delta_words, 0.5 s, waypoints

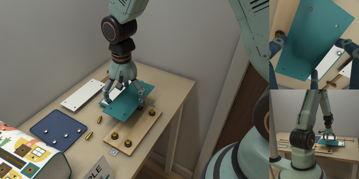R -47 469 518, 0 100 0, -84 0 55, 110, tips 0 -71 146, 48 29 147, -53 31 147. Base. Camera 540, -2 65 76, 100 3 0

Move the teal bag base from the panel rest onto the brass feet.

R right 16 down 15 near 72 tipaway 0 close 16t500511501i497492500m503495500 B500500500
